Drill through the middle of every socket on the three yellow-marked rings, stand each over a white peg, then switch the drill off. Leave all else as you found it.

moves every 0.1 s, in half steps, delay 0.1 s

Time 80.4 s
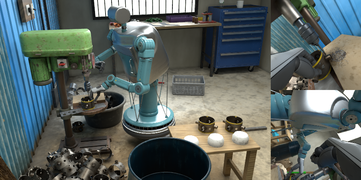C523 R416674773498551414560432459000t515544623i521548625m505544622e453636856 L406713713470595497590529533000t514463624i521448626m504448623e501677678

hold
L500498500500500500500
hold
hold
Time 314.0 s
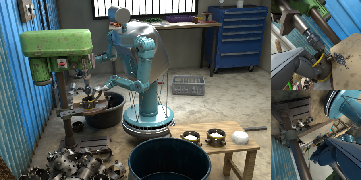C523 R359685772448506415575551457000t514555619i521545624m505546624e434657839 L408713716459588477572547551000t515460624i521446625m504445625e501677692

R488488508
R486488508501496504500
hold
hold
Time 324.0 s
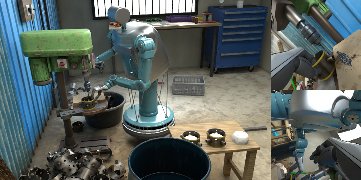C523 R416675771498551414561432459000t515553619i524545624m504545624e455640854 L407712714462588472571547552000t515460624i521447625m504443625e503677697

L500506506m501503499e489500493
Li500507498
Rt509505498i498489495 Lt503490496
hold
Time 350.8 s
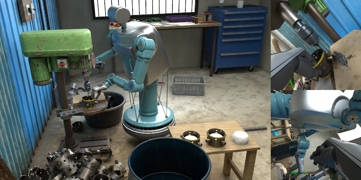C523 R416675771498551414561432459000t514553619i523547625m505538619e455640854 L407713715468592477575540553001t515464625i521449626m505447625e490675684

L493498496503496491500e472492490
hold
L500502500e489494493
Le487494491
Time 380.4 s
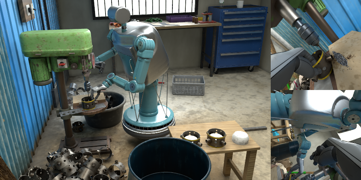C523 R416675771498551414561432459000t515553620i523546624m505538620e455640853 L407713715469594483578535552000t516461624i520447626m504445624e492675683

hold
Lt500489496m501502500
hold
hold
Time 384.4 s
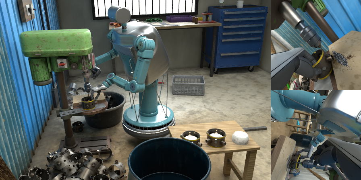C523 R400687771473545415585470457000t514555619i521545624m505538619e450648849 L407713715470594483578535552000t515461624i520447626m505445625e492675683

Lt501489496i500508497m499503498
R486504508498496501500
hold
R486504508498496501500
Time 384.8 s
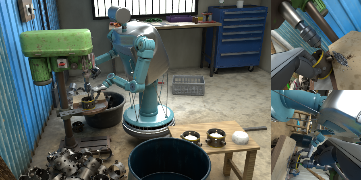C523 R399687771473545415585470457000t514555619i521545624m505538619e450648848 L407713715470594483578535552000t516460624i521447626m504445625e492675683

hold
R488504508499494502500
R487504506
R486504508
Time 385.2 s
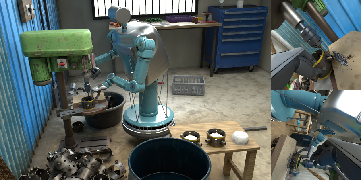C523 R399687771472544415586471457000t514555619i521545624m505538619e450648848 L407713715470594483578535552000t516460624i521447626m504445625e492675683

R486504508498496501500
hold
hold
R486504508
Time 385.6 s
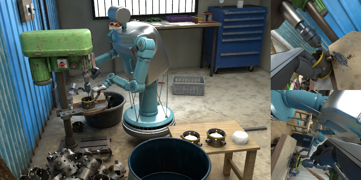C523 R399687771472544415586472457000t514555619i521545624m505538619e450649848 L407713715470594483578535552000t516460624i521447626m504444625e492675683

hold
R492502507498494501500
R498498507
R498498507
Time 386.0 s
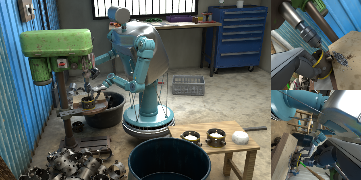C523 R397688771472544415586473457000t514555619i521544623m505538619e448649848 L407713715470594483578534552000t516460624i521447626m504445625e493675683

R496498507500496500500
hold
hold
R498498507500498500500
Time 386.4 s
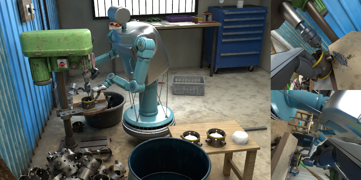C523 R396688771472543414587474458000t514555619i521544623m505538619e448649848 L407713715470594483578535552000t516460624i521447626m504445625e493675683

hold
R498498507
R498498507500496500500
hold
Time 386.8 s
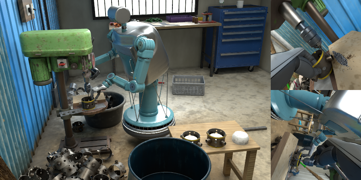C523 R396689771471543415587474458000t514555619i521544623m505538619e448649848 L407713715470594483578535552000t516460624i521447626m504445625e493675683

R498498507500498500500
R496498507
hold
hold
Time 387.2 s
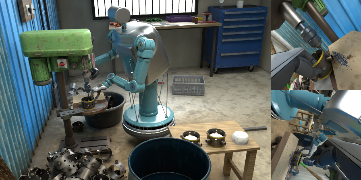C523 R396689771471543414587475458000t514555619i521544623m505538619e448650847 L407713715470594483578535552000t516460624i521447626m504445625e493675683

hold
hold
R469506507500496521500
R438514508500496542500
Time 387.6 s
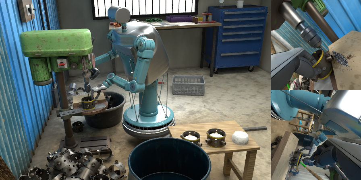C523 R396689771471543414587475458000t514555619i521544623m505538619e448650847 L407713715470594483578535552000t516460624i521447626m504445625e493675683

R419512508501498552500
R415504509502498554500
R412494508502498556500
R413486510502498556500e465514481
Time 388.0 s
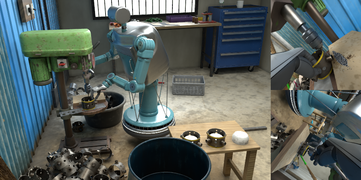C523 R380691771458530414591507458000t514555619i521544623m505538619e441654844 L407713715470594483578535552000t516460624i521447626m504445625e493675683

R421480509501500552500
R431476508501500546500
R450478509504500532500
R467482508503498522500
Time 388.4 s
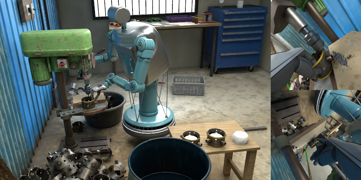C523 R364688771450512414582540458000t514555619i521544623m505538619e435657839 L407713715470594483578534552000t516460624i521447626m504445625e493675683

R484488509502498512500
R488490508502500506500
R488490508
hold
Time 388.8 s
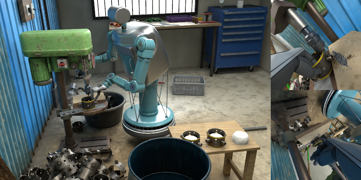C523 R360686771448507415577548458000t514555619i521544623m505538619e434657838 L407713715470594483578535552000t516460624i521447626m504445625e493675683

R488490508
R488490508503496503500
hold
R488490508
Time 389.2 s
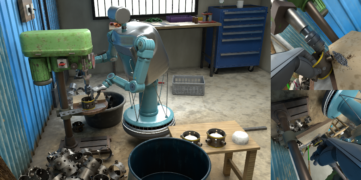C523 R360686772448507415576548457000t514555619i521544623m505538619e434658838 L407713715470594483578535552000t516460624i521447626m504445625e493675683

hold
R488490508
R488490508503496503500 Lt500490497m501504498
R488490508
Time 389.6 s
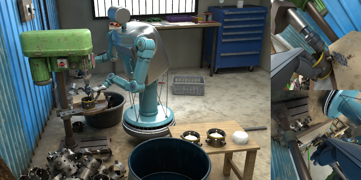C523 R360686772448507415576549457000t514555619i521544623m505538619e434658838 L407713715470594483578535552000t516460624i521447626m504445625e493675683

R488490508
R486490508
hold
R488490508503496503500
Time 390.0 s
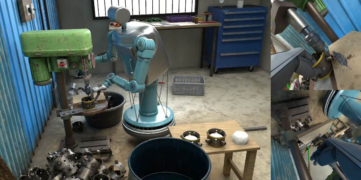C523 R359686772448506415576549457000t514555619i521544623m505538619e434658838 L407713715470594483578535552000t515460624i521447626m504445625e493675683

R488490508
R486490508
hold
R488488508503498503500
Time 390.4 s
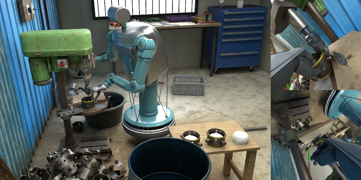C523 R359685772448506415575550457000t514555619i521544623m505538619e434658838 L407713715470594483578535552000t515460624i521447626m504445625e493675683

R488488508
hold
R486490508
hold
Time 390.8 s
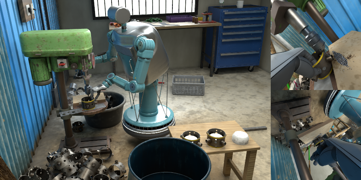C523 R359685772447506415574551457000t514555619i521544623m505538619e434658838 L407713715470594483578534552000t515460624i521447626m504445625e493675683

R488488508503496503500
R488488508
R486488508
hold
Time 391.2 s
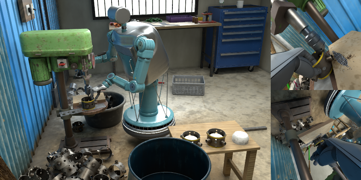C523 R359685772447505415574551457000t514555619i521544623m505538619e434658838 L407713715470594483578535552000t515460624i521447626m504445625e493675683

R486488508503496503500 Lt501490496
hold
hold
hold
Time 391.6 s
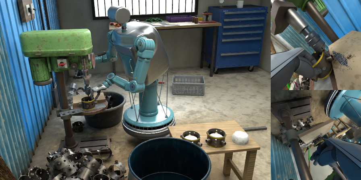C523 R358685772447505415574552457000t514555619i521544623m505538619e434658838 L407713715470594483578534552000t515460624i521447626m504445625e493675683

R486488508503496503500
hold
hold
R486488508
